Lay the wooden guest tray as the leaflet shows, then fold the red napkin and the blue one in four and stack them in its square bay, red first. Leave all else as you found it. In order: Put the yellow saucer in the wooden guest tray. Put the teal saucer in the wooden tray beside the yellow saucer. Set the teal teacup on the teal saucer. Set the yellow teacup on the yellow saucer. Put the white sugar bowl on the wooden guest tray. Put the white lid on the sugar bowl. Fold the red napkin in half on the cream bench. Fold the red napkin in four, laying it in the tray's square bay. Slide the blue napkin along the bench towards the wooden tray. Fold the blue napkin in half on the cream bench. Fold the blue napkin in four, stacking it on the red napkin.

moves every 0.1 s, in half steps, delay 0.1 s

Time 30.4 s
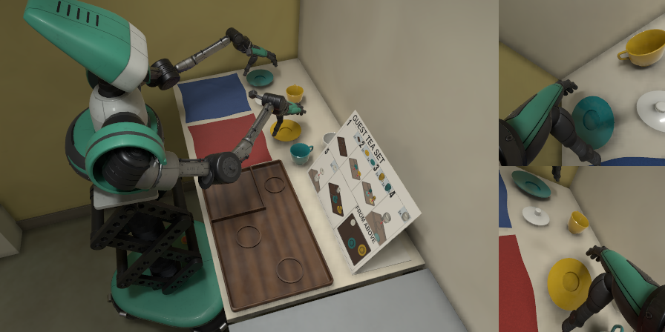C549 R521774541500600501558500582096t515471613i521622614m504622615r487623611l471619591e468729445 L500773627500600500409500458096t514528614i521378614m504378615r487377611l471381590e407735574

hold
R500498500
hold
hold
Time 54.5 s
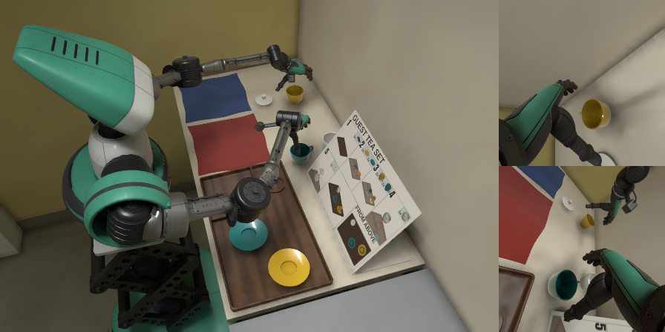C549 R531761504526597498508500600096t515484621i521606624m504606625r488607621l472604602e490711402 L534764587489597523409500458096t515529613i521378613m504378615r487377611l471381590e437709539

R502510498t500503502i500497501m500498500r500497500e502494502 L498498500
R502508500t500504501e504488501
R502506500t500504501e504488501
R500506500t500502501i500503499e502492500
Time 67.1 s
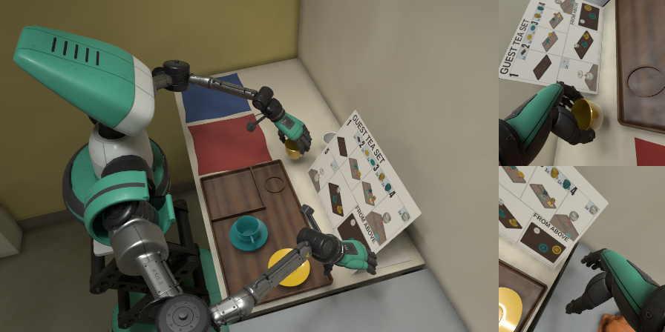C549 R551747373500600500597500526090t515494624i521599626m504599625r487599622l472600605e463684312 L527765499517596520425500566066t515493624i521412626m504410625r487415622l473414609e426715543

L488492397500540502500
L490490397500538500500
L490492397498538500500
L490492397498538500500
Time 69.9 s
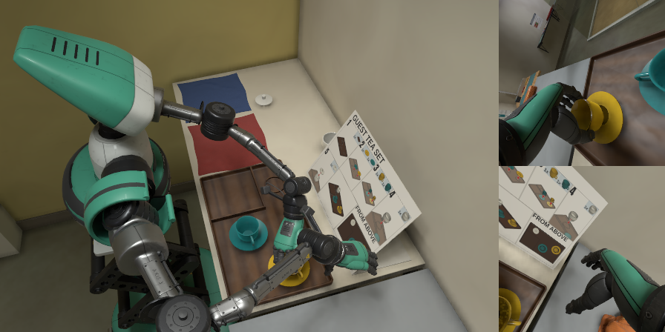C549 R551747373500600500597499526090t515494624i521599626m504599625r487599622l472600605e463684312 L516768392522597486552500585066t514493625i521413626m504410625r488415622l473414609e466712479

hold
L498500500
L496502501t501487499
L493502503
L493504505
L493506503
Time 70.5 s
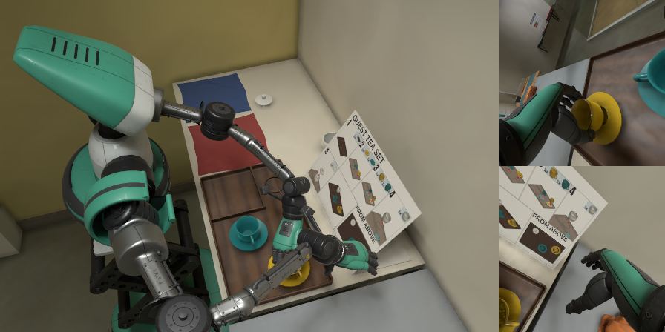C549 R551747373500600500597499526090t515494624i521599626m504599625r487599622l472600605e463684312 L516768392522596486552500585066t515493624i521412626m504410625r488415622l473414609e466712479

L497510503
L500510500
L500510500
L498508500
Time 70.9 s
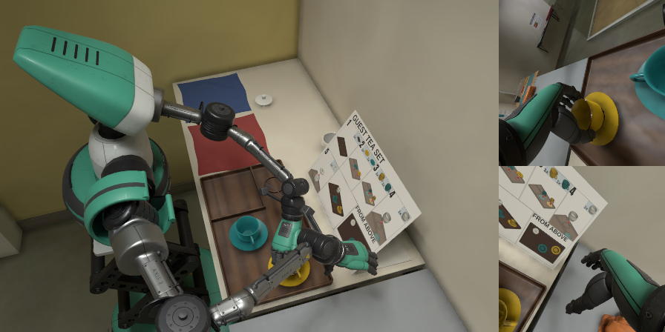C549 R551747373500600500597499526090t515494624i521599626m504599625r487599622l472600605e463684312 L515770392522597486552500585066t516493624i521412626m504410625r488415622l473414609e465713480

L500508502
L500498500
hold
L500498500
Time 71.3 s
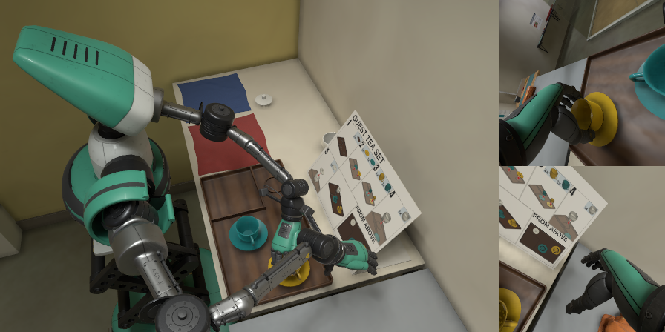C549 R551747373500600500597499526090t515494624i521599626m504599625r487599622l472600605e463684312 L515771392522596486552500585066t516493624i521412626m504410625r488415622l473414609e465714480

hold
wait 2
Lt500488500i500505500m499505500
L500500500t500495500i500502500m500502500r500501500
Lt500501500i500499500m501500500r500499500
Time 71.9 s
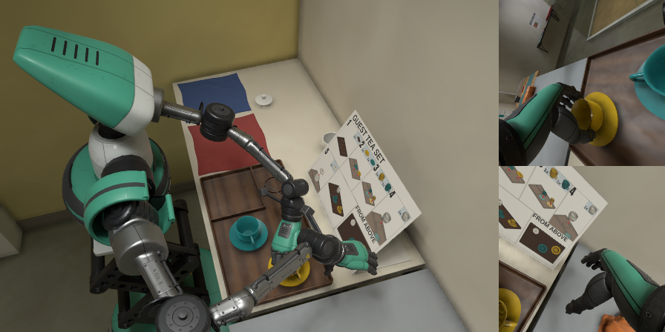C549 R551747373500600500597499526090t515494624i521599626m504599625r487599622l472600605e463684312 L515771392522596486552500585066t516493624i521412626m504410625r488415622l473414609e465714480

Lt500501500m501499500l500499500
Lt500501500i500498500m500498500r500498500l500498500
Lt500502500i500498500m500497500r500497500l501499500
Lt500504500i500496500m500496500r500496500l501498500
Lt500510500i500491500m500491500r500489500l500491497
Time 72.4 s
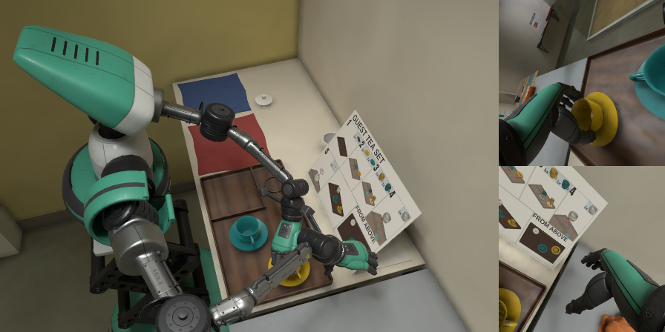C549 R551747373500600500597499526090t515494624i521599626m504599625r487599622l472600605e463684312 L515771392522596486552500585071t516495624i521410626m505408625r488413622l473413609e465714480

Lt499510500r500489500l499490496
Lm499497500l499492496
hold
R514498493 L500482500l499495498
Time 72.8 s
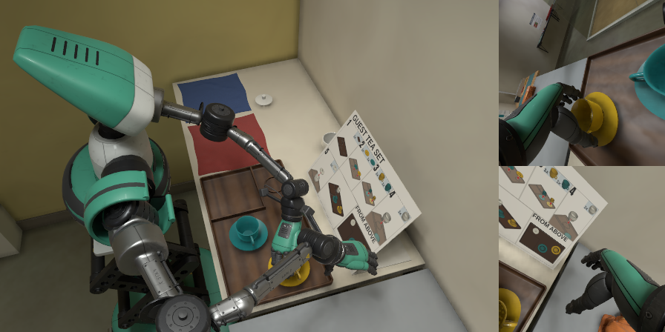C549 R551747373500600500597499526090t515494624i521599626m504599625r487599622l472600605e463684312 L515771392522597486552500585091t515506624i521401626m504400625r487401622l473405607e465714480

R532498485 L500458500e508476510
R557500476 L502426500e515452518
R573500467 L502402500e516442518
R570498469 L500388502e513450515
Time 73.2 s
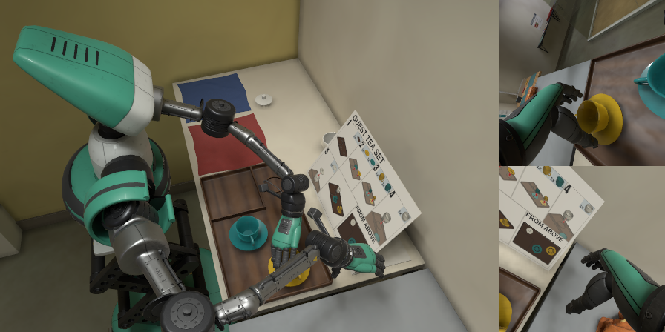C549 R557747370500600500597500526090t515494624i521599626m504599625r487599622l472600605e466683314 L515763392523596486552500585090t515506624i521401626m504401625r487400622l472401605e467709481

R555498475 L499384506
R530498484 L497398524498492502500
R514498493 L492420545496484501500
L488452571496474501500
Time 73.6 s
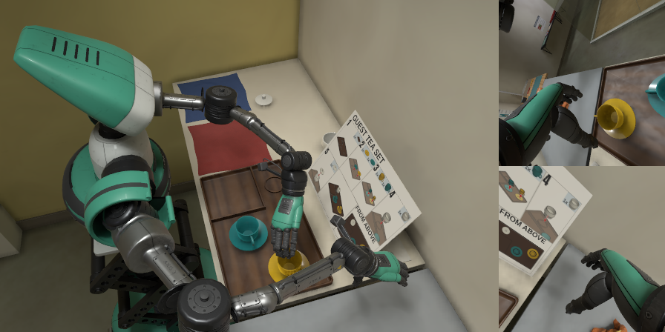C549 R569747364500600501597500526090t515494624i521599626m504599625r487599622l472600605e472682318 L515740395523596486549501587090t515506624i521401626m504401625r487400622l472400605e469699490

L486478589495466503500e477494612
L486494601493462503500
L485500605493462503500
L485502605493462503500
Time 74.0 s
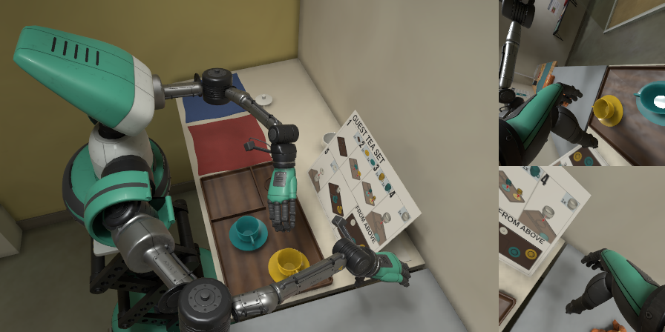C549 R569747365500600500597500526090t515494624i521599626m504599625r487599622l472600605e472682318 L513735411525596488531504595090t515506624i521401626m504401625r487400622l472400605e465699507

L485504605493460505500e436502603
L485504603493460503500e430498595
L487502604493462503500e428494584
L494502601493462503500
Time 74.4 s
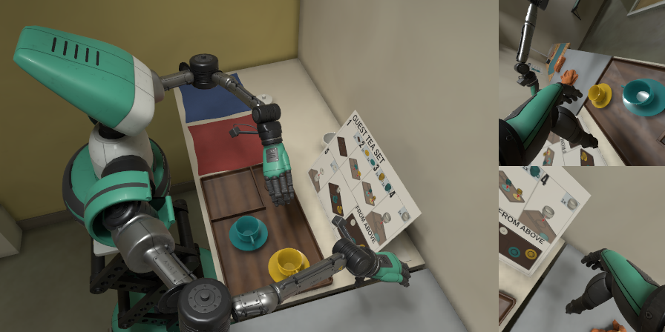C549 R569747365500600500597500526090t515494624i521599626m504599625r487599622l472600605e472682318 L509736434527596490500510599090t515506624i521401626m504401625r487400622l472400605e448699533

L501504598495462503500
L509502596495462503500
L514502593493462503500
L521502591493462503500
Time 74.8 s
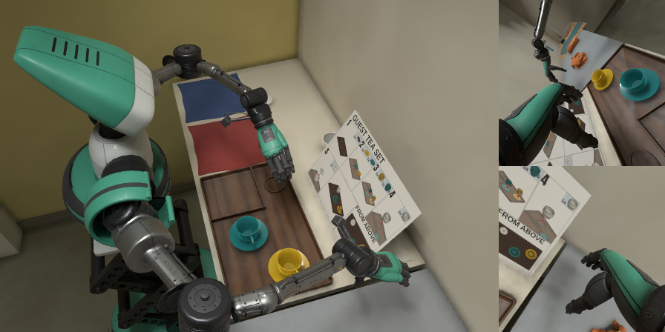C549 R569747365500600500597500526090t515494624i521599626m504599625r487599622l472600605e472682318 L510736454527596493474515595090t515506624i521401626m504401625r487400622l472400605e434699544

L528502588493460503500
L536502586493460503500
L543502583496462501500e472490514
L550502579496462501500e486490507
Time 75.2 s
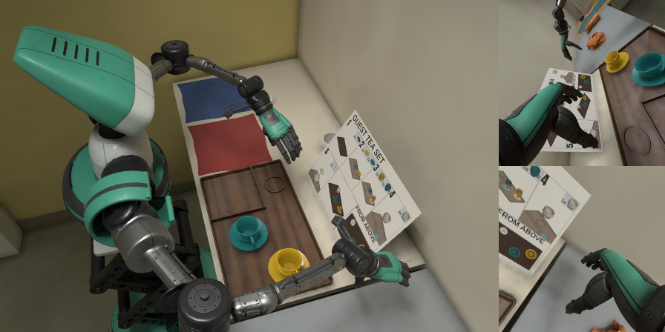C549 R569747365500600500597500526090t515494624i521599626m504599625r487599622l472600605e472682318 L516737472527596495449519584090t515506624i521401626m504401625r487400622l472400605e426698548

L557502576493460503500e495494503
L563502575493460503500e507498497
L570502573494462501500
L577500570496462501500
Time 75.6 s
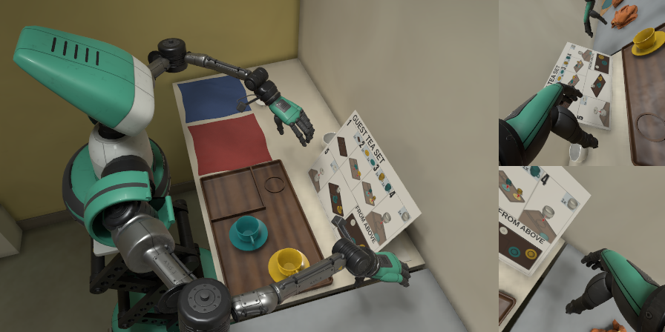C549 R569747365500600500597500526090t515494624i521599626m504599625r487599622l472600605e472682318 L528737488526596498428521566090t515506624i521401626m504401625r487400622l472400605e427697548

L579502567494462501500
L581502567494460501500
L581502567494460501500
L582502565496460501500
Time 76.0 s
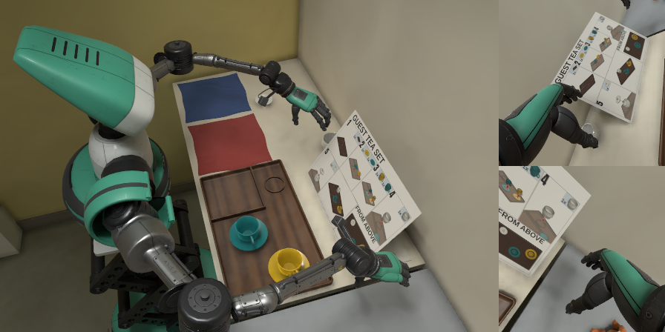C549 R569747365500600500597500526090t515494624i521599626m504599625r487599622l472600605e472682318 L542738500526597500414523546090t515506624i521401626m504401625r487400622l472400605e432698545

L580504565496460501500e551496466
L571518557496462501500e547498465
L559532548494462501500
L540556531494460501500
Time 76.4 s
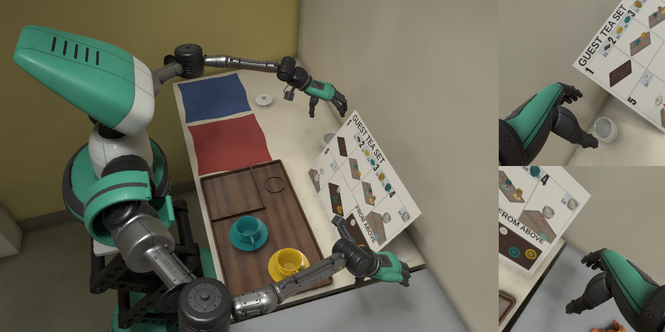C549 R569747365500600500597499526090t515494624i521599626m504599625r487599622l472600605e472682318 L559740514523597503404522517090t515506624i521401626m504401625r487400622l472400605e444699537

L525574518496460501500
L511590507496462501500
L504596501496464501500
L500584498496468499500
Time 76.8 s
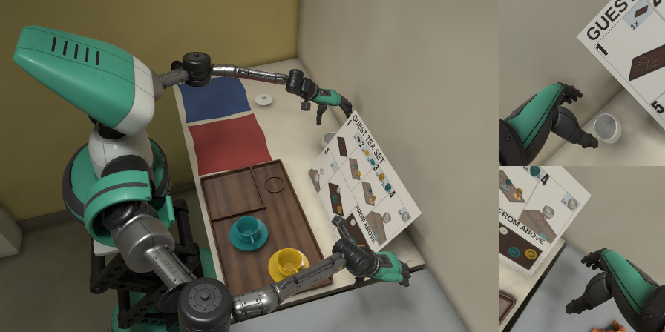C549 R569747365500600500597500526090t515494624i521599626m504599625r487599622l472600605e472682318 L564753518521598504403521493090t515506624i521401626m504401625r487400622l472400605e447703533

L501564496498476500500
L500536498498486500500
L498516498
L500504502500498500500
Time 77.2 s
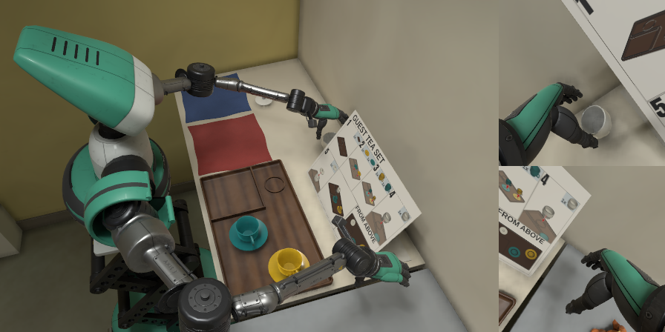C549 R569747365500600500597500526090t515494624i521599626m504599625r487599622l472600605e472682318 L564766518520598505405521476090t515506624i521401626m504401625r487400622l472400605e449710528

hold
hold
hold
L500514498t500502500i500497500m500497500r500497500l500498499
L503530497e507506489
